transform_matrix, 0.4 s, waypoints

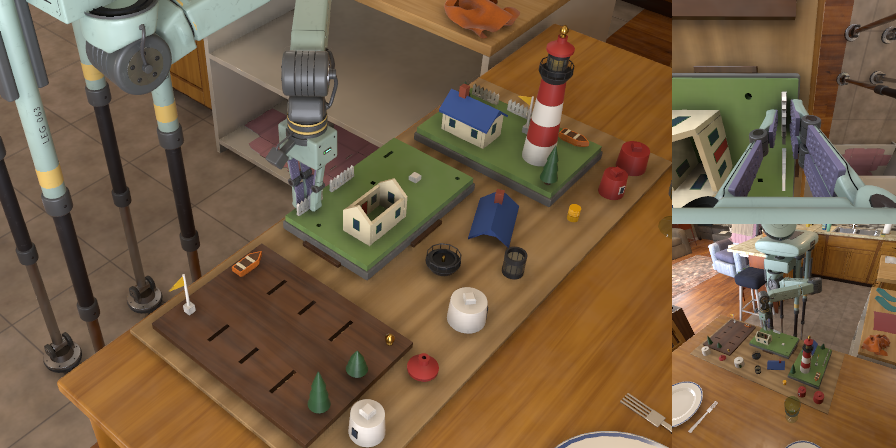R 561 84 62, 0 0 -100, -100 0 0, 15. Base. Camera 1314 -698 996, -49 55 -68, 75 66 0
matrix: -0.002 -1.000 0.001 0.561 -1.000 0.002 0.001 0.084 -0.001 -0.001 -1.000 0.062; gripper: 0.015
base: 0.000 0.000 0.000

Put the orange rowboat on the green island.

matrix: -0.002 -1.000 0.001 0.562 -1.000 0.002 0.001 0.078 -0.001 -0.001 -1.000 0.087; gripper: 0.019
